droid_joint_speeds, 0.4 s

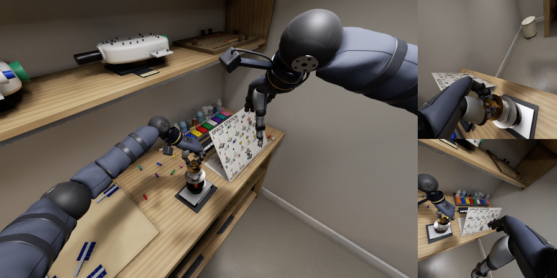R joints 106 42 -76 117 -104 97 -108, 492 -130 527, 0 0 -100, 100 0 0, 96, tips 15 -12 123, 21 106 124, 4 106 125, -13 107 122, -28 104 102. L joints 60 19 -57 65 81 -69 -45, 617 44 231, -1 0 -100, -21 98 0, 17, tips 20 -33 124, 25 -62 125, 5 -67 125, -10 -42 56, -22 -42 51. Torso joints 875. Base. Head -2 41. Camera 135 -3 775, 76 -3 -65, -3 -100 0

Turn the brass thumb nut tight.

[0.00, 0.00, 0.00, 0.00, 0.00, 0.00, 0.00, 0.00, 0.000, 0.000, 0.000, 0.000, 0.000, 0.000, 0.000, 0.000, 0.000, 0.000, 0.000, 0.000, 0.000, 0.000, 0.000, -0.01, 0.00, 0.00, 0.00, 0.00, 0.00, -0.01, 0.98, -0.006, 0.020, 0.009, 0.004, -0.015, 0.007, 0.002, -0.008, 0.005, 0.000, 0.000, 0.000, 0.000, 0.000, 0.000, 0.000, 0.000, 0.000, 0.000, 0.00, 0.00]
